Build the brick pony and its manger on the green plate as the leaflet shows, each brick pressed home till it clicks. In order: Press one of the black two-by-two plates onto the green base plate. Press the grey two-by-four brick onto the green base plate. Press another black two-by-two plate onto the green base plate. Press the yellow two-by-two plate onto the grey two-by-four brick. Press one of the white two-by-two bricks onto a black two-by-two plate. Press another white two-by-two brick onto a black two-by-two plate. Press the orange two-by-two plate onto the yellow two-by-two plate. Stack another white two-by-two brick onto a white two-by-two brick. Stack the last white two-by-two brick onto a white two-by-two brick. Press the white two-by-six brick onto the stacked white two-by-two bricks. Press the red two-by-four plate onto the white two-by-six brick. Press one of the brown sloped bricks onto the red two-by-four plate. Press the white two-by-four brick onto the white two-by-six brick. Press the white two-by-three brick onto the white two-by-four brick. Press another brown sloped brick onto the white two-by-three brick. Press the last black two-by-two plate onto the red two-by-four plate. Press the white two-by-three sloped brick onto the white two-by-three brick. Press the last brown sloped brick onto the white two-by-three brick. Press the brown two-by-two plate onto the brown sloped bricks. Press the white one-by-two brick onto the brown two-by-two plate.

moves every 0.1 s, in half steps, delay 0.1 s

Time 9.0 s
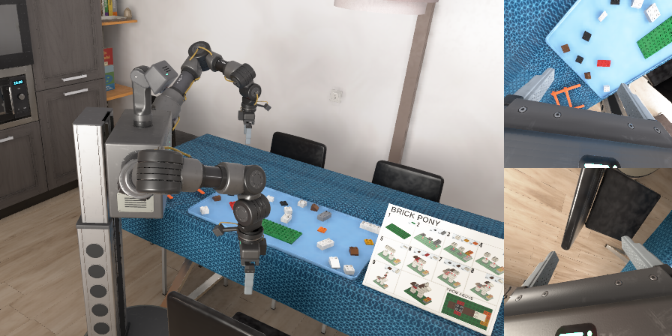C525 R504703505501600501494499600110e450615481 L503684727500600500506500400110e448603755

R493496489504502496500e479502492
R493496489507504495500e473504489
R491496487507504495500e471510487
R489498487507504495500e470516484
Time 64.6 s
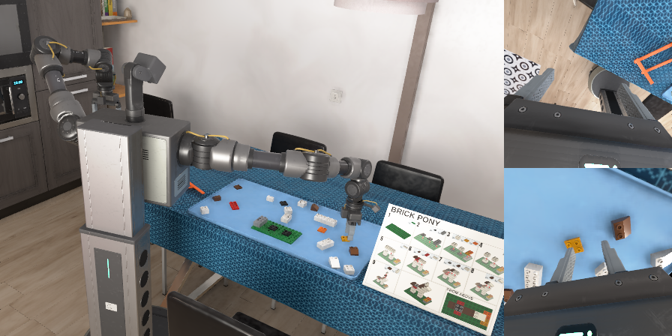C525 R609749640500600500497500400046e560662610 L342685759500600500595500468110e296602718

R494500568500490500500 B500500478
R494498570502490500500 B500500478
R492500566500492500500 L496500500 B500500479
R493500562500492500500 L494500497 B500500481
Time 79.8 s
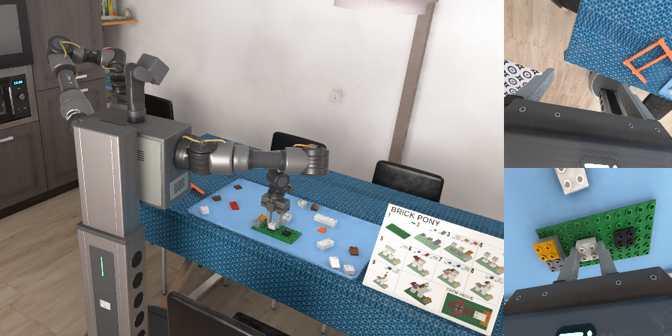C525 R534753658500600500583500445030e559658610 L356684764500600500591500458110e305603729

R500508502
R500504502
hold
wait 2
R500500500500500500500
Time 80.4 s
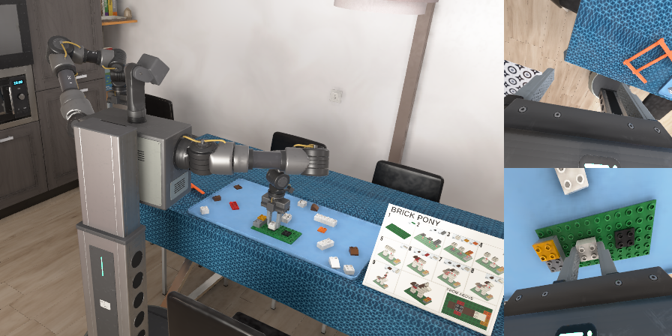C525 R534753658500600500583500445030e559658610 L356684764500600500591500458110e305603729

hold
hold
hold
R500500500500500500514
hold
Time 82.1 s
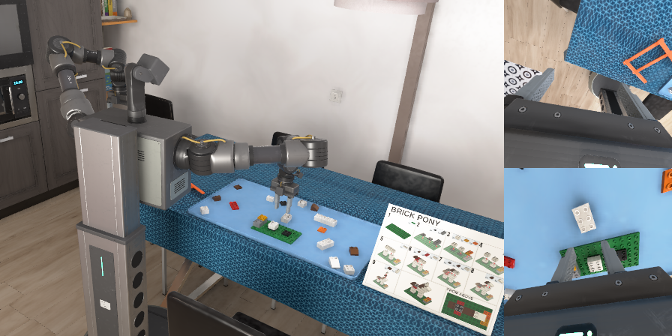C525 R545742675500600500582500442044e559652620 L356684764500600500591500458110e305603729

R576520609500504500500
R576522611500504498500
R571522605502504498500
R560520591502504498500
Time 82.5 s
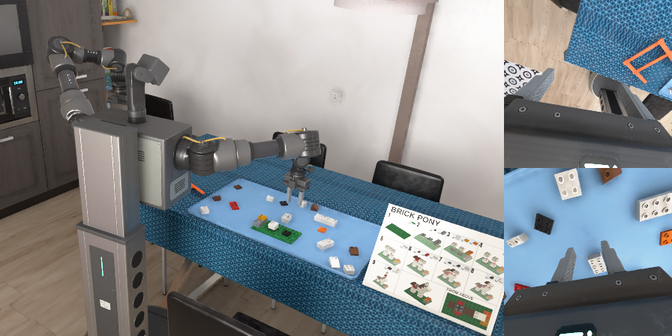C525 R560746697499600499580500440044e554653642 L356684764500600500591500458110e305603729

R548516570
R533510546500502498500
R519506524
R509502511
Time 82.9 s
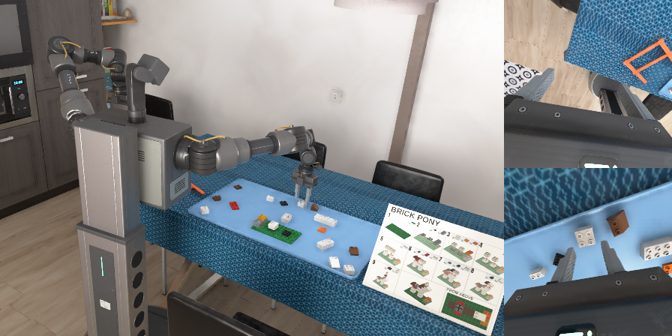C525 R570749713499600500579501438044e546658661 L356685764500600500591500458110e305603729

R504502502
hold
hold
R500506502
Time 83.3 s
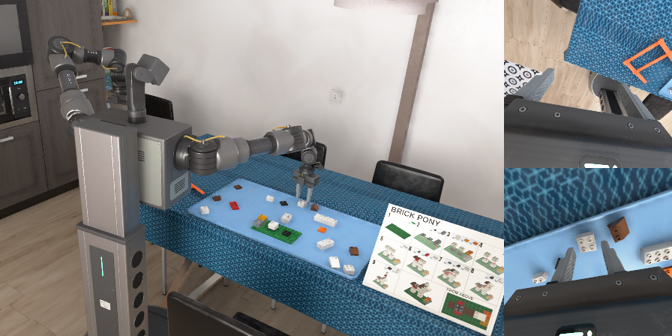C525 R571749714499600500579500438044e544659663 L356684764500600500591500458110e305603729

R500514502
R498524502500498500500
R498528502
R500524502
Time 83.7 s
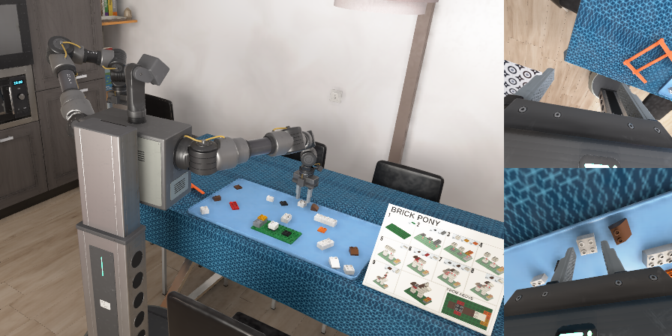C525 R571752714500600500579500439044e544661664 L356685764500600500591500458110e305603729

R500518502
R500512500
R500506500500500498476
hold
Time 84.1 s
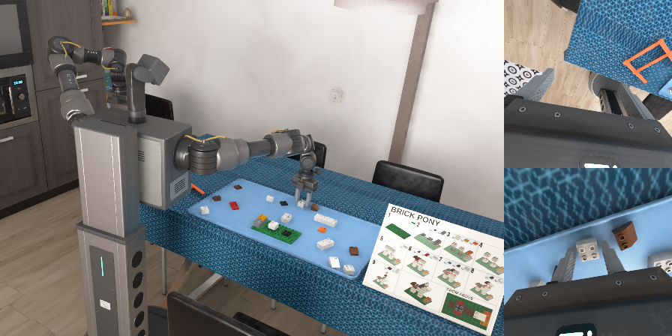C525 R571756715500600500579500439044e543663665 L356685764500600500591500458110e305603729

hold
hold
hold
hold
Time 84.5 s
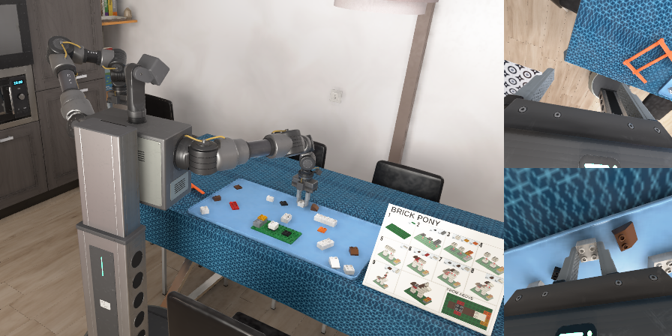C525 R571757715500600500579500439030e543663664 L356685764500600500591500458110e305603729

hold
R498494498
R495488491
R489476473500498500500
R483468452e536460436
R473462422500498502500
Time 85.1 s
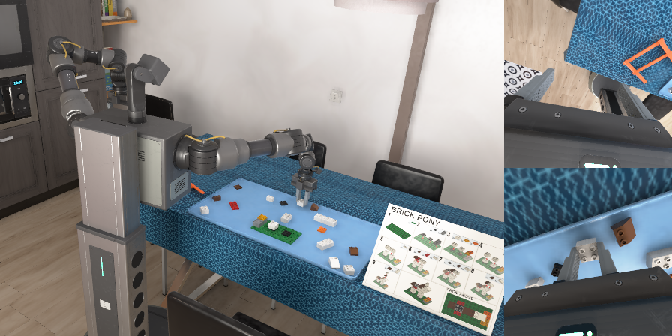C525 R570754713501600500579499439030e546661661 L356685764500600500591500458110e305603729

R463464401500498502500
R457474382500496502500
R454484376500496502500
R453494370500496502500
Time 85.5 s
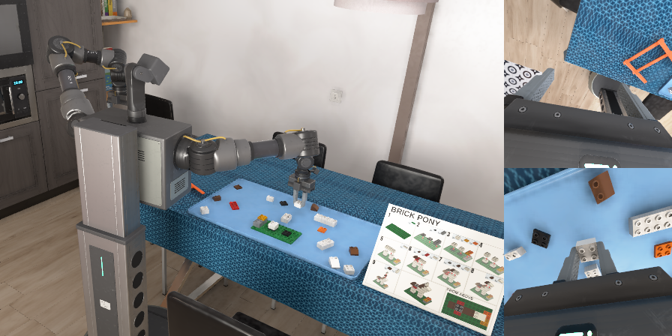C525 R564747694501600500581500441030e555654638 L356685764500600500591500458110e305603729

R452498372500496502500
R452500372498496502500e506504380
R456502378
R462510397498498500500
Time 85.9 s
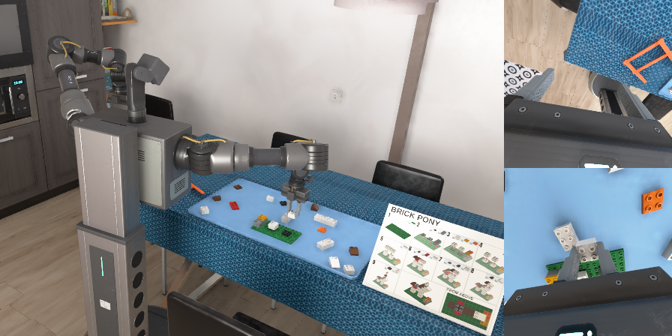C525 R554746668500600501582500443030e559655612 L356684764500600500591500458110e305603729

R469520416498498500500
R480524449
R489522471500498502500
R497514490
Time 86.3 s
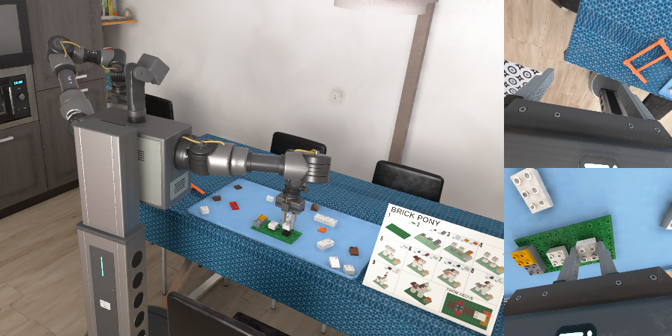C525 R548749650501600500583500444030e558658596 L356684764500600500591500458110e305603729

hold
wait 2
R500500498
R500502498
R500504498
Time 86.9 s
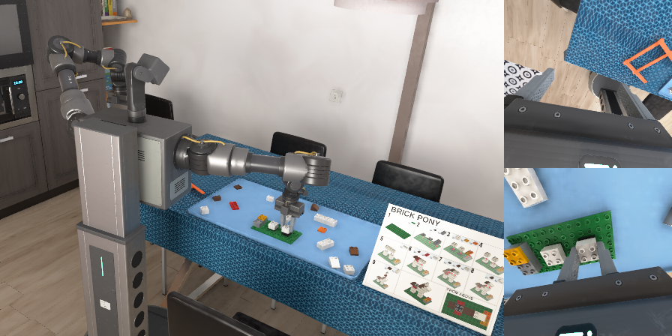C525 R548751649500600500583500445030e558659594 L356684764500600500591500458110e305603729

R500506500
R500506500
R500506500
R500512500
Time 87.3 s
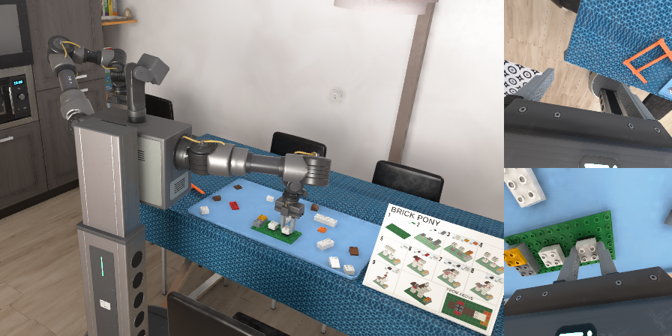C525 R548752649500600500583500445030e558659594 L356684764500600500591500458110e305602729

R500520500
R500522500
hold
R500516500
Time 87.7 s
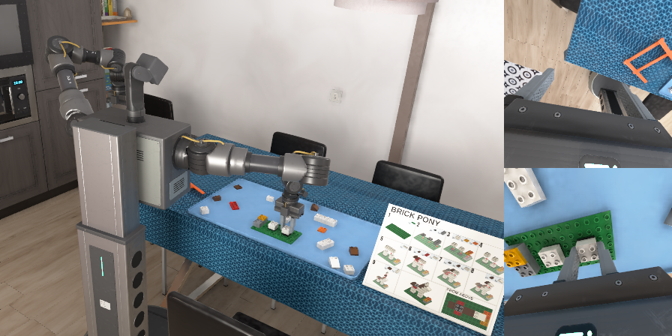C525 R548752649501600500583499444030e558659595 L355685764500600500591500458110e305602729

R500512500
hold
hold
hold
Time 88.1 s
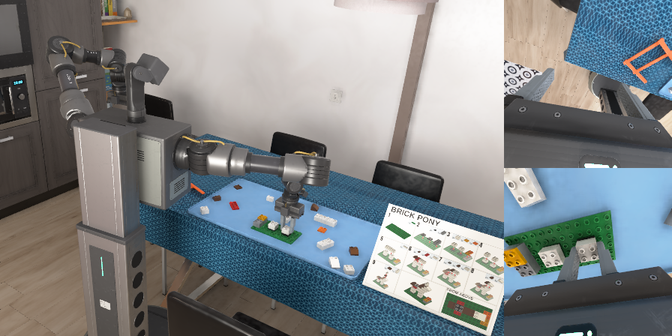C525 R548752649500600500583500444030e558659594 L356685764500600500591500458110e305603729

hold
R500504502
R498500502
hold
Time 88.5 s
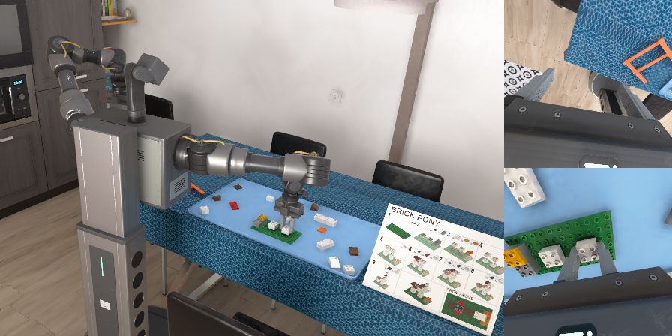C525 R548752649500600500583500444030e558659594 L356685764500600500591500458110e305603729

R496502500
R498502498
hold
R502500498
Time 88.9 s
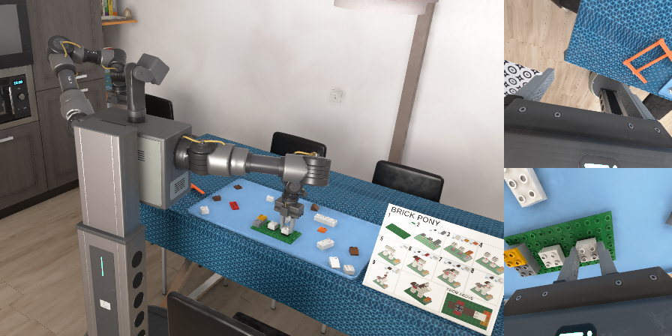C525 R548752649500600500583500445030e558659595 L356684764500600500591500458110e305602729

R504500500
hold
R502502502
R498502502
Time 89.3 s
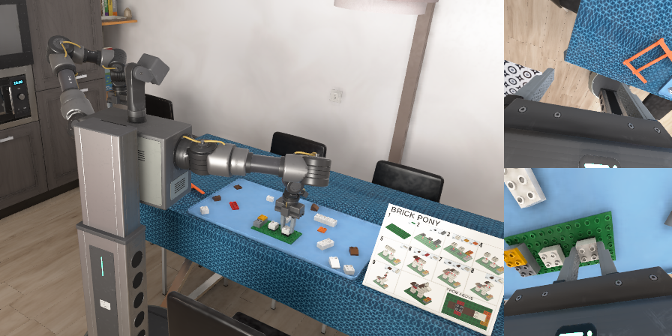C525 R548752649500600500583500445030e558659594 L356684764500600500591500458110e305602729

R498504500
R498510500
R498516500
R498516500
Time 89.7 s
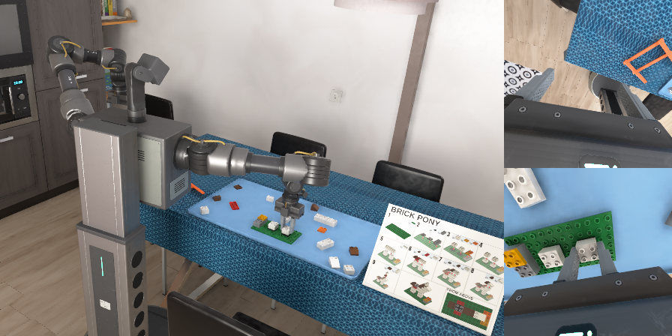C525 R548753649500600500583500445030e558659595 L356684764500600500591500458110e305602729

hold
R498508500
R498504500
hold
hold
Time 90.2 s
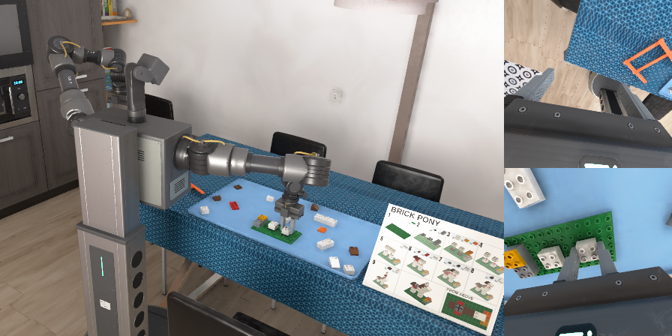C525 R548753649500600500583500445030e558660595 L356685764500600500591500458110e305603729

hold
R500500500500500500500
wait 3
R500500500500500500514
hold
hold
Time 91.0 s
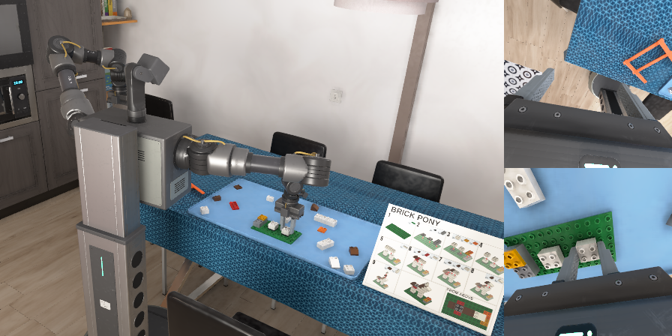C525 R548753649500600500583500445040e558660595 L356684764500600500591500458110e305602729

hold
R500496500
R500486500
R500474500
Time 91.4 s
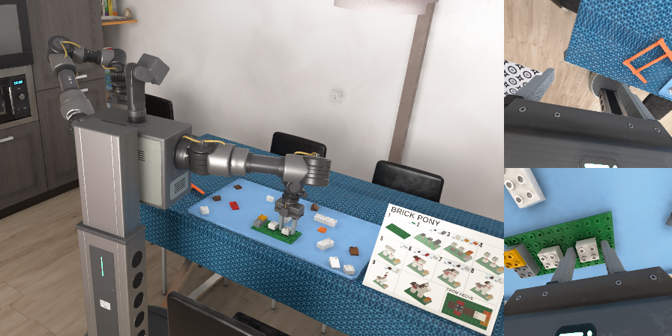C525 R548753649500600500583500445044e558660595 L356684764500600500591500458110e305602729

R506458503
R515452506500498502486
R537464512
R558482517498498500500
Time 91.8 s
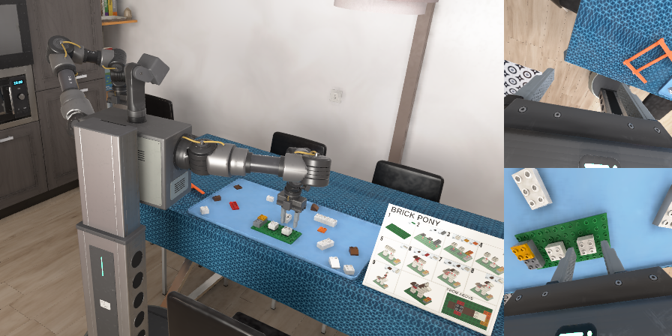C525 R550744650500600501584501445044e558658593 L356684764500600500591500458110e305602729

R582496525
R599502532500498500500
R609512533500496500500
R605518530
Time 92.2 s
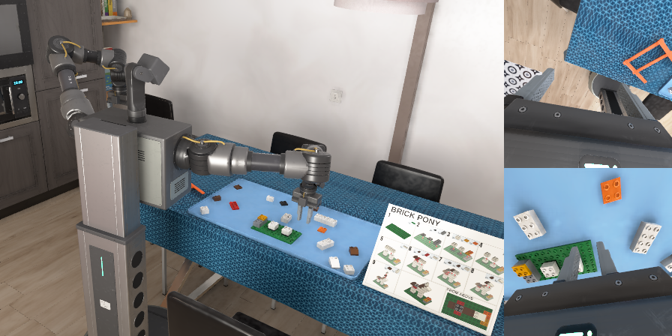C525 R568744655499600500584501446030e558657598 L356685764500600500591500458110e305603729

R589524528500498498500e505496559
R572524522
R549518516500498498500
R527512507
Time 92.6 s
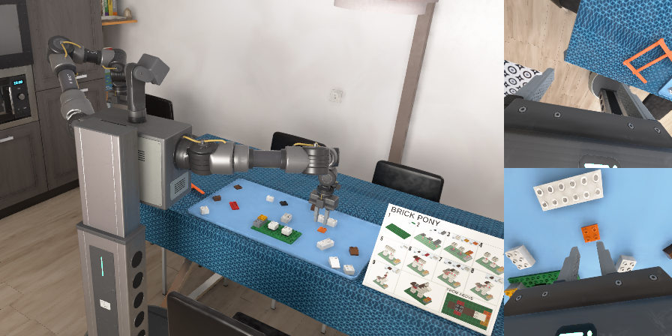C525 R585748661499600500585500447030e559656610 L356685764500600500591500458110e305603729

R512506503
hold
hold
R498506502
R498512502
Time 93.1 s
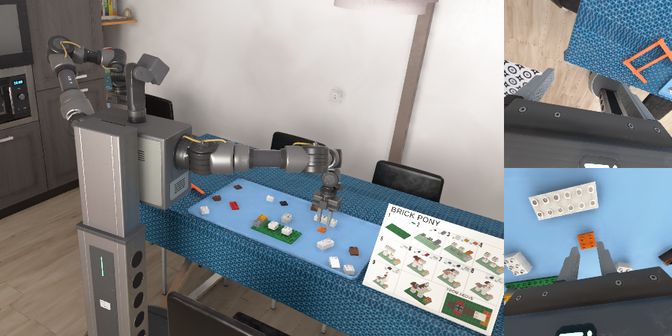C525 R587749662500600500585500448030e559657613 L356684764500600500591500458110e305603729

R498520502500498500500
R498524500
R498524500
R500518500
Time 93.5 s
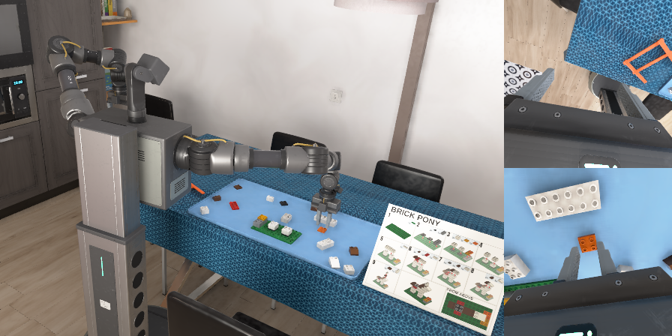C525 R586753662500600500586500449030e559658614 L356684764500600500591500458110e305603729

R500512500
R500506500500500500483
hold
hold
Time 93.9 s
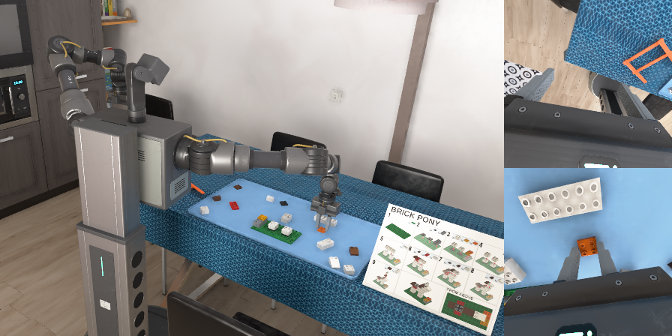C525 R586756662500600500586500449030e559660614 L356684764500600500591500458110e305603729

hold
R498498500
R488488501
R474474501
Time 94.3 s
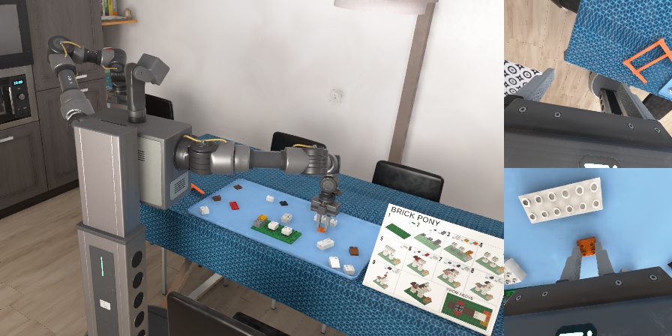C525 R586756662500600500586500449024e559660614 L356685764500600500591500458110e305603729

R447452502
R421438501500502500500
R395440502
R375456502500502500500
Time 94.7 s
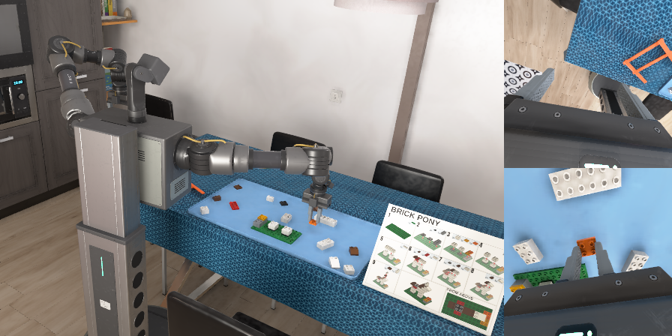C525 R574746662501600500585500448024e559657608 L356684764500600500591500458110e305603729

R367476503500502502500e499488492
R363492502500504502500e498490514
R361500502e500494532
R361502502e500488552
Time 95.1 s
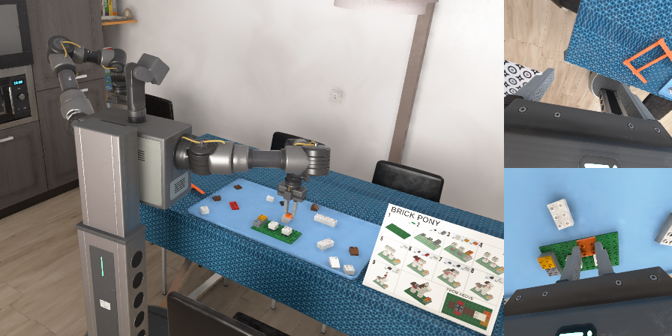C525 R547742662501600500584499446024e559654606 L356685764500600500591500458110e305602729

R375500504500502502500e501478563
R393504502e498482568
R421514501e497494560
R444526500
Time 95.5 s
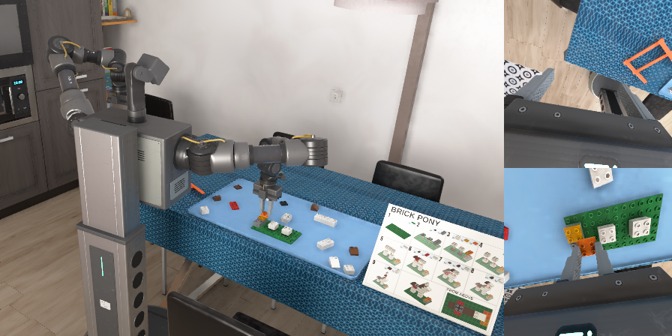C525 R523742663501600501584500446024e559651617 L356685764500600500591500458110e305603729

R472530499500502502500
R490526501
R498516500
hold
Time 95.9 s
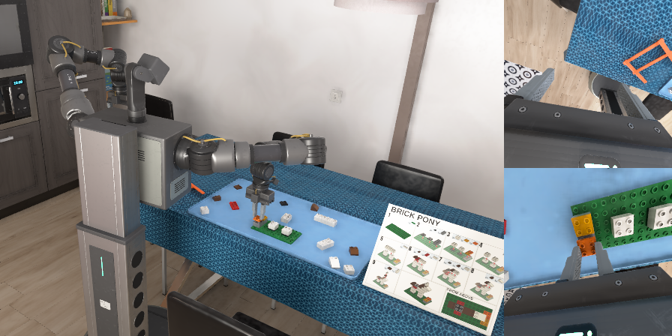C525 R518747663500600500583500445024e558653625 L356685764500600500591500458110e305603729

hold
hold
R502500502
R504502504
R504504502
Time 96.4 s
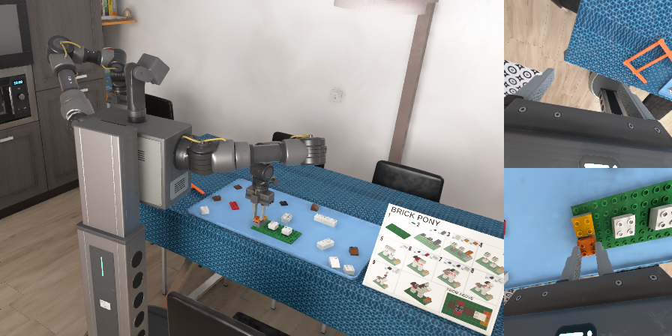C525 R518748663500600500583500445024e558654625 L356685764500600500591500458110e305603729

R502506500
R500506500
R500506500
R500512500
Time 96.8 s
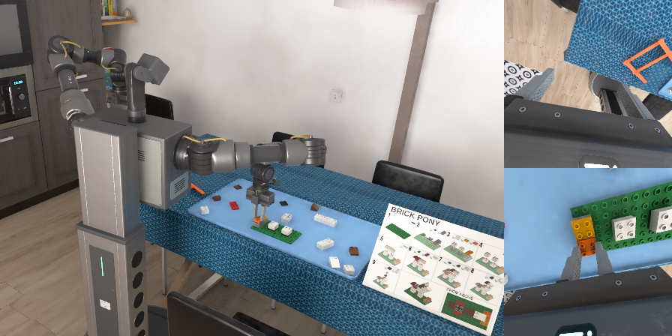C525 R519749663500600500583500445024e558655625 L356684764500600500591500458110e305603729

R500518500
R500518500
hold
R500508500
R500504500
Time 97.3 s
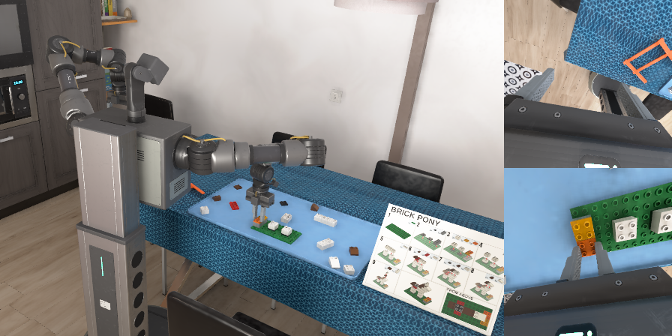C525 R519750663501600501583500445024e558656625 L356685764500600500591500458110e305602729

R500502500
hold
hold
R500502500500500500513
hold
